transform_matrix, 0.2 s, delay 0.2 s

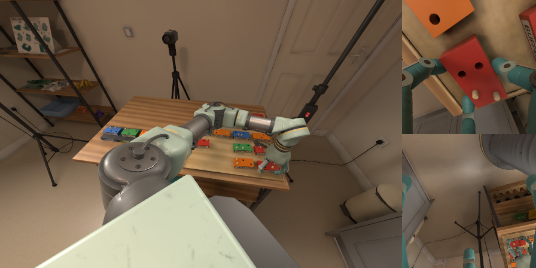R 312 -249 295, 0 0 -100, 0 100 0, 142, tips 0 -82 147, 71 41 147, -71 41 147. L 512 157 28, 0 -1 -100, 65 76 0, 60, tips 0 40 147, 32 -20 146, -32 -19 146. Base. Head 55 45. Camera 72 66 576, 40 58 -71, 82 -57 0
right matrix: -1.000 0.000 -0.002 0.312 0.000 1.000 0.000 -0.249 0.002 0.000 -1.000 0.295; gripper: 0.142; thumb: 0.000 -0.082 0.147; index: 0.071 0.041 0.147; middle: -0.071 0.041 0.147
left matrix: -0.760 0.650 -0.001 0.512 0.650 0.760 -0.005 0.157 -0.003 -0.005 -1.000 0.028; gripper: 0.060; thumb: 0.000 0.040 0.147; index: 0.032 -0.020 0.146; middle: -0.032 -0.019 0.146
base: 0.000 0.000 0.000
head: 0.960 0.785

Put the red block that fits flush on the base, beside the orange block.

right matrix: -1.000 0.000 -0.001 0.312 0.000 1.000 0.000 -0.249 0.001 0.000 -1.000 0.295
left matrix: -0.760 0.650 -0.001 0.492 0.650 0.760 -0.006 0.183 -0.003 -0.005 -1.000 0.079; gripper: 0.044; thumb: 0.000 0.033 0.146; index: 0.029 -0.016 0.146; middle: -0.028 -0.015 0.146
